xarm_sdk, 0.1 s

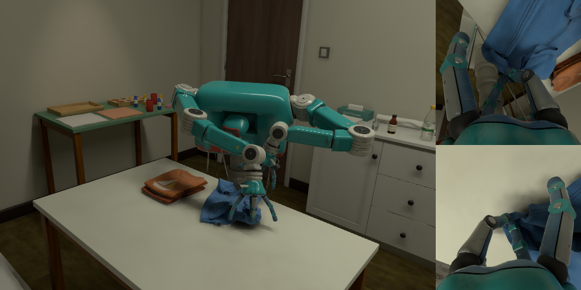R 554 125 41, 42 9 -90, -88 -23 -43, 0, tips 0 -3 123, 75 0 122, 0 6 128, -75 0 122. L 292 108 73, 0 -34 -94, 96 -25 9, 0, tips 0 4 123, 76 0 121, 0 -8 121, -85 0 118. Base. Camera 1583 206 655, -93 -19 -33, -21 98 3
right.set_servo_cartesian([553.7, 124.7, 40.9, -154.7, -1.1, -76.0])
right.set_gripper_position(0)
right.move_thumb(0.0, -2.9, 123.2)
right.move_index(75.5, 0.0, 121.6)
right.move_middle(0.0, 6.4, 127.9)
right.move_ring(-75.4, 0.0, 122.0)
left.set_servo_cartesian([291.5, 107.7, 72.8, 174.3, 19.2, 73.3])
left.set_gripper_position(0)
left.move_thumb(0.0, 4.3, 123.2)
left.move_index(75.5, 0.0, 121.5)
left.move_middle(0.0, -8.3, 121.2)
left.move_ring(-85.0, 0.0, 117.5)
base.move(0.0, 0.0, 0.0)

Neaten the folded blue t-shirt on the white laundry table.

right.set_servo_cartesian([556.8, 127.2, 39.4, -153.8, -0.8, -75.6])
right.move_thumb(0.0, 18.0, 108.1)
right.move_index(75.6, 0.0, 121.4)
right.move_middle(0.0, -30.9, 100.9)
right.move_ring(-75.6, 0.0, 122.0)
left.set_servo_cartesian([291.8, 107.8, 72.8, 174.3, 19.2, 73.3])
left.move_thumb(0.0, -18.3, 106.2)
left.move_index(75.2, 0.0, 121.6)
left.move_middle(0.0, 18.5, 99.8)
left.move_ring(-85.7, 0.0, 117.1)
